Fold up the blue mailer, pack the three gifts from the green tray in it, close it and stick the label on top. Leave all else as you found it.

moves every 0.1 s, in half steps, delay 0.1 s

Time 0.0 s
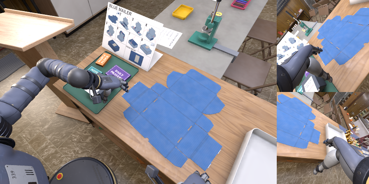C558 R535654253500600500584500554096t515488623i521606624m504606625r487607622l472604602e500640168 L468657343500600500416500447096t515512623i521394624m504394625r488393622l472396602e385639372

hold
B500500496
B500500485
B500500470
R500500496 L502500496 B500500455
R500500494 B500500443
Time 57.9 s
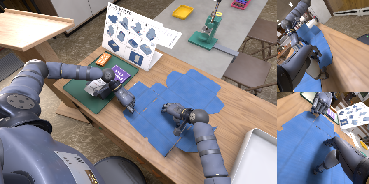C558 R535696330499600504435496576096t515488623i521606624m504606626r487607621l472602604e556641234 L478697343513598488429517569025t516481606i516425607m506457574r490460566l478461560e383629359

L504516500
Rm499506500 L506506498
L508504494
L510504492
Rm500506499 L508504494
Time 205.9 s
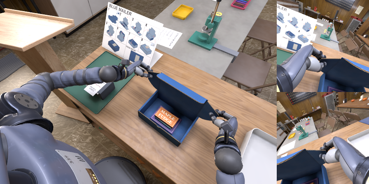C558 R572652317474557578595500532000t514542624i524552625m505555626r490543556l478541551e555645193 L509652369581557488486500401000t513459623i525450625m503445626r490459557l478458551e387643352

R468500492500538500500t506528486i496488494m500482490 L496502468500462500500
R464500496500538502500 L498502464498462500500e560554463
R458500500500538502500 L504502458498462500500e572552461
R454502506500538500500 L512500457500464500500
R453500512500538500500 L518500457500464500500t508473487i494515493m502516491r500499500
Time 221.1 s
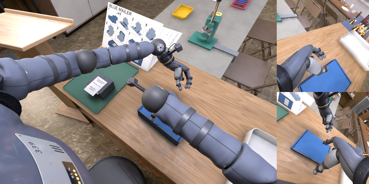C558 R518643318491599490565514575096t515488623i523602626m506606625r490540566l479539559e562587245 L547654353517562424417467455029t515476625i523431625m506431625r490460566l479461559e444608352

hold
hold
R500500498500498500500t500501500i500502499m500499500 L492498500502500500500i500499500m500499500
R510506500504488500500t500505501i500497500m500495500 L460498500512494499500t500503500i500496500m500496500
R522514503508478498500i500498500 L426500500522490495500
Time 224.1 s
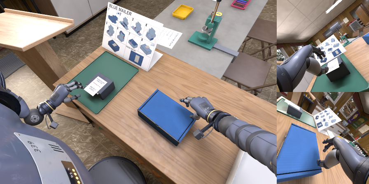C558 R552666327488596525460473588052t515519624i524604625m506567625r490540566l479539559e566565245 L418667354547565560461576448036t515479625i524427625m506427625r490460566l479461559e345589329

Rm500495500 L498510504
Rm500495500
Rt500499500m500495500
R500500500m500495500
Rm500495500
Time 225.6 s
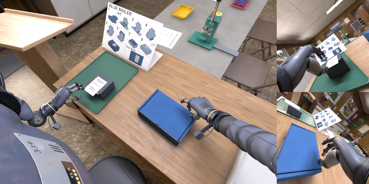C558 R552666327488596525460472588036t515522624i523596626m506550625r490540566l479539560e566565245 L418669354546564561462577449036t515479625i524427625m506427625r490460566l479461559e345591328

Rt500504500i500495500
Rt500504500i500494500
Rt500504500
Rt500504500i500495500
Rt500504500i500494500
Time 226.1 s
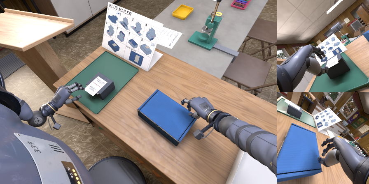C558 R552666327488596525460472588026t515528624i523587625m506550625r490540566l479539560e566565245 L418669354546564561462577449036t515479625i524427625m506427625r490460566l479461559e345591328

Rt500504500i500494500
Rt500504500i500495500
Rt500504500i500495500
Rt500504500i500495500
Rt500504500i500495500
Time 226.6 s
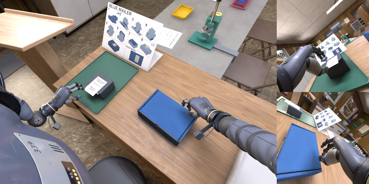C558 R552666327488596525460472588015t515535624i523578625m506550625r490540566l479539560e566565245 L418669354546564561462577449036t515479625i524427625m506427625r490460566l479461559e345591328

Rt500504500i500495500
Rt500504500i500495500
Rt500504500i500496500
Rt500504500i500496500
Rt500504500i500496500
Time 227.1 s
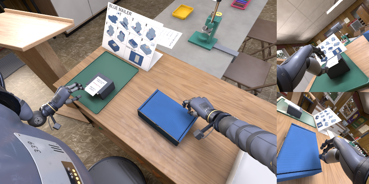C558 R552666327488596525460472588007t515540625i523572625m506550625r490540566l479539560e566565245 L418669354546564561462577449036t515479625i524427625m506427625r490460566l479461559e345591328

Ri500496500
Ri500496500 L504506506
Ri500496500 L513522519500498500500
Ri500496500 L521532527
Ri500496500 L525534529
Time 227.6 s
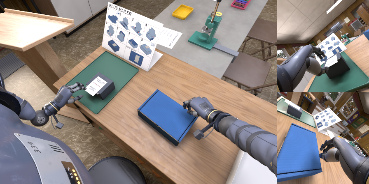C558 R552666327488596525460472588002t516542625i523566625m506551626r490540566l479539560e566565245 L419672357546564562462577448036t515479625i524427625m506427625r490460566l479461559e346593327

Ri500496500 L523530527
Ri500495500 L519526525
Ri500495500 L513520519
Ri500495500 L508510508
Ri500495500
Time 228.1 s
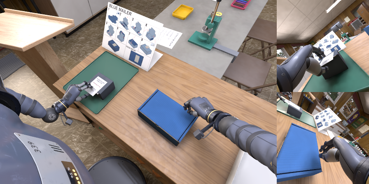C558 R552666327488596525460472588000t516542625i523559625m506551626r490540566l479539560e566565245 L424679363546564562462577448036t515479625i524427625m506427625r490460566l479461559e349601325

Ri500495500
Ri500495500
Ri500495500 Lt500493500i500505500m500505500
Rt500511496i499496498m500495497r500500499l500500499
Rt502523490i498491495m499490494r500500497l501500497 Lt500493500
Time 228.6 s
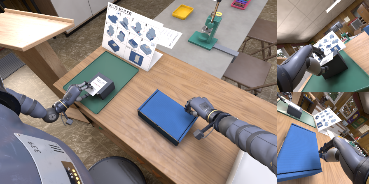C558 R552666327488596525460472588000t515542625i523552626m506551626r490540566l479539559e566565245 L424679363546564562462577448028t515474625i524431625m506431625r490460566l479461559e349601325

Rt501517494i499495497m499492496 Lt500494500i500505500m500505500
Rt500507497i500498499m500496498r500500497l501501497 Lt500495500i500505500m500505500
Rt500502499i499500500m500498499r500500497l501501497 Lt500495500
Rt500502499i499500500m500499499r500500497 Lt500495500i500505500m500505500
Rr500501498l500501498 Lt500495500i500505500m500505500
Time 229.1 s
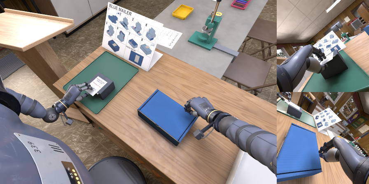C558 R552666327488596525460472588000t516544624i524553625m506550625r490540561l479540555e566565245 L424679363546564562462577448016t515467625i524437625m506437625r490460566l479461559e349601325

Ri500499500 Lt500495500i500505500m500505500
Lt500494500i500505500m500505500
Rl500500501 Lt500495500i500505500m500505500
Lt500495499i500505500m500505500
Ri500498499 Lt500494498i500502499m500502499
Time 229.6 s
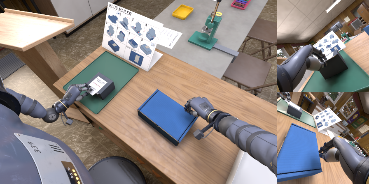C558 R552666327488596525460472588000t516544624i524554625m506551625r491541560l479541555e566565245 L424678363546564562462577448003t515461625i524443626m506443626r490460566l479461559e349601325

Lt501482493i498507497m499507496r500500498l500500499
Lt503473487i497513494m499512493r500500497l500500497
Lt504472486i497516493m499515491
Lt504474487i497516493m499516491r500500497
Lr500500497l501499498
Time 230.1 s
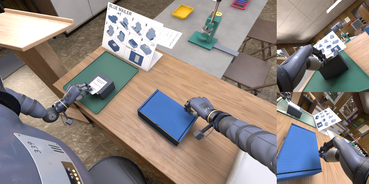C558 R552666327488596525460472588000t516544624i524553625m506551625r490541560l479541555e566565245 L424678364546564562463577449000t516455623i525444625m508443625r490460563l479461556e349601325

Ll501499498
Lr500500497l501499498
Ll500500498
Lr500499497l500500498
L500502498
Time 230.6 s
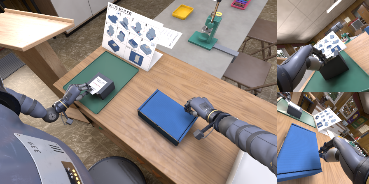C558 R552666327488596525460472588000t516544624i524553625m506551625r490541560l479541555e566565245 L424678364546563562463577449000t516455623i524444625m508443625r490460559l479460553e349601325

L500496498r500499498l500499498
L502490500
L502484502
L504478502t503476488r500499499l500499499
L504476504
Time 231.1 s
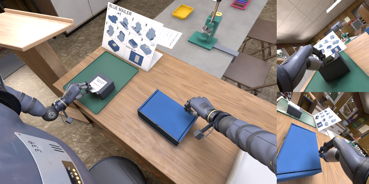C558 R552666327488596525460472588000t516544624i524553625m506551625r490541560l479541555e566565245 L425675364546564562462577448000t516454623i524445625m508445624r490459557l478459551e349599326

L506476506
L506474508r499498499
L508470508
L508468508
L510464510
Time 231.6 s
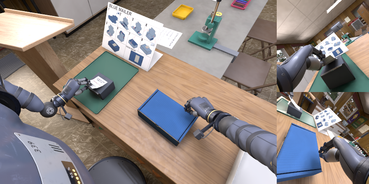C558 R552666327488596525460472588000t516544624i524553625m506551625r490541560l479541555e566565245 L427667366546564562462577448000t516454623i524445625m508445624r490457555l478458551e348592331

L511458515
L515448513
L522434503
L541438490
Rt500504499m500497499 L567466473500502500500t504477488m497515491
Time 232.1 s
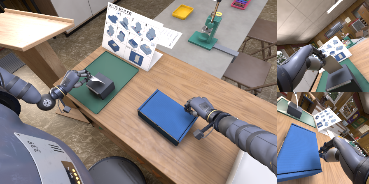C558 R552666327488596525460472588000t516544624i524553625m506551625r490541560l479541555e566565245 L431654368545564561462576448000t516454623i524445625m508445624r490457555l478458551e349583338

L586490462
L594502458
Rt500503499m500498500 L598504457500504500500t505477489m500514493
Rm500498499 L602504455
L602504455500504500500e548600458
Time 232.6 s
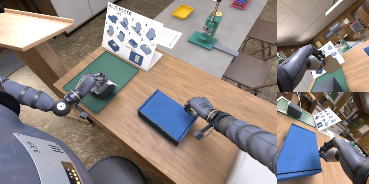C558 R552666327488596525460472588000t516544624i524553625m506551626r490541560l479541555e566565245 L457652358546565561461576449000t516455623i524445625m501446624r490457555l478458551e353606326

L602504455i497516493m504511494e560596461
L600504455500504500500e568590461
L600504455t501478489e574582461
L600504455
L600504457500504498500t497478488m499511493
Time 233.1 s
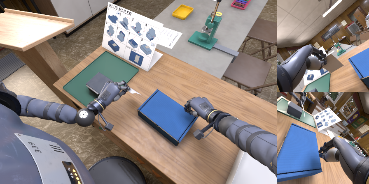C558 R552666327488596525460472588000t516544624i524553625m506551625r490541560l479541555e567565245 L484653347547564560460576450000t520454623i528445625m507447624r490457555l478458551e372629315

L600504457
L598504455500504500500
L598504455e594540470
L598504457e595530475
L596502459498502500500
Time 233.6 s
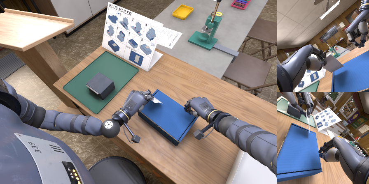C558 R552666327488596525460472588000t516544624i524553625m506551625r490541560l479541555e566565245 L509654336549564559459577451000t518456623i527446625m509446624r490457555l478458551e392640308

L590502460498504500500
L572502467
L541502480500502500500
L516500491
hold
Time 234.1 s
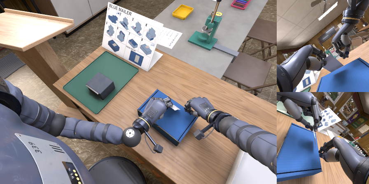C558 R552666327488596525460472588000t516544624i524553625m506551625r490541560l479541555e566565245 L527655329549564558458576451000t518456623i527446625m509446624r490457555l478458551e412644302

hold
L500500500
hold
L500504504m497511494
Rt500503498 L500510510
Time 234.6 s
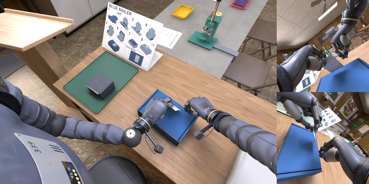C558 R552666327488596525460472588000t516544624i524553625m506551625r490541560l479541555e566565245 L527655328550564558458576451000t517456623i527446625m509446624r490457555l478458551e413644302

L499518514
L500528508
Ri499499500 L500534502
L500536498i493515492
R488504509 L498534496
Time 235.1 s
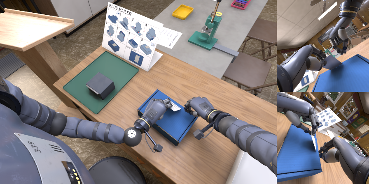C558 R552666327488596525460472588000t516543623i523553625m506550625r490541560l479541555e566565245 L527663330550564558458577451000t517456623i526446625m508446624r490457555l478458551e413644302

R463514530e494528510 L492532490
R442524547e489550514 L487530485
R438528551 L485532485t502477489
R448526544t500504499 L487532487
R467528526 L489534487
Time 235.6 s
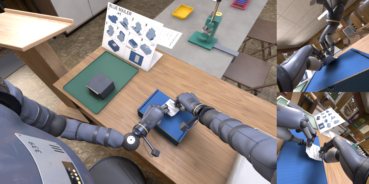C558 R539671337488596525460473588000t516543624i523553625m506550625r490541560l479541555e563575251 L525671327550564558458577451000t516456623i524446624m508446624r490457555l478458551e411645301

R483530511 L492526490
R494532500
R498526496 L498502498
R496514494
R492512492t500505498i499496498m499497498r499500501
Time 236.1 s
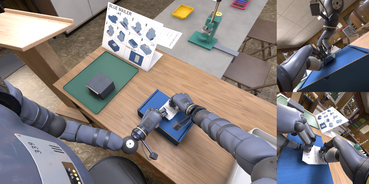C558 R537677338488596525460472587000t515546623i523554626m506551625r490541560l479541555e561581252 L523675326550564558458577451000t516456623i524447624m508446624r490457555l478458551e411645300

R490512490t502516493i498490496m499491495r499500500
R489512487t504526487i497485494m498486492r500501499l500500499
R489510485t504526487i497485494m499485492r500501498l500500498
R491510488r500501497
Ri495486493l500501498
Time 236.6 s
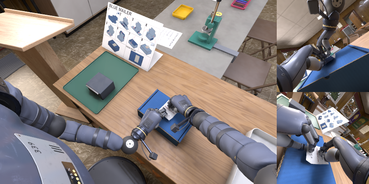C558 R535677336489596526460472587000t517549622i525553625m508550624r490542559l478541553e562582249 L523675326550564558458576451000t516456623i524447624m508446624r490457555l478458551e411645300

R496510494r500501498l500501498
Rr500501498
R498510494498500500500
hold
hold
L502500502t501486495i498508497m498507497
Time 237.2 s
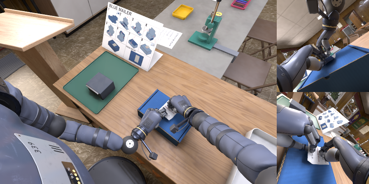C558 R534677336489596526460472587000t516549622i523555626m507550624r490543556l478542551e562582248 L523675326550564558458577451000t516456623i524447624m508446624r490457555l478458551e411645300

L502498502t500499500i500501500m500501500
L502496502t500501500i500499500m500499500
L502496500t500502500i500497500m501497500
L502496500t500503499i500496499m501496499
L500494500t500509500i500492500m500493500r500501502l500501501
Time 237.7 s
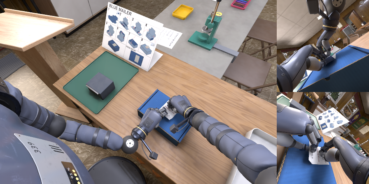C558 R534677336489596526460472587000t516549622i523555626m507549624r490543556l478542551e562582248 L524674326550564558458576451000t516458624i524445624m509444624r490457555l478458551e411645300

L500494500t499516500i500490501m499490501r500502504l500501503
L498496498t499518500r501504505l500501504
L494496492494500506500t499515500i500495501m498495501r500502506l501502506
L489496485485500513500t499511499
L483494481479500519500t498507500m499499500l500500503e483500485
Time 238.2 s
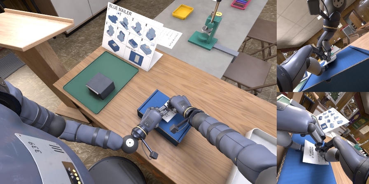C558 R534677336488596526460472587000t516549622i523555626m507549624r490543556l478542551e562582248 L523673326548567556456574449027t516476624i524434625m507434625r490460562l478460556e410645299

L481494479475500521500i500499500r500500502l500500502
L479492477475500521500t499502501r500500502
R500510498 L475488477479500519500t499500500r500500502l501501502
R494508490 L458482494487500513500t500495500r500500502
R487508483 L439478513t500493500
